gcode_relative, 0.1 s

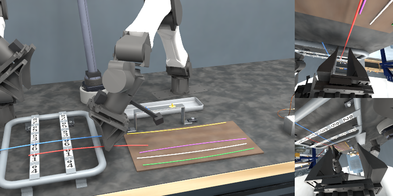R 198 -241 993, 16 61 -78, -94 34 7, 75. L 388 -65 891, -9 -56 -82, 99 -16 0, 30. Camera 1214 -282 1377, -86 34 -39, 37 93 -2

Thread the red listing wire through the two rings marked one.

T2 G91 G1 X3.1 Y16.5 Z-0.3 A0.5 B-0.1 C0.4 S30.5
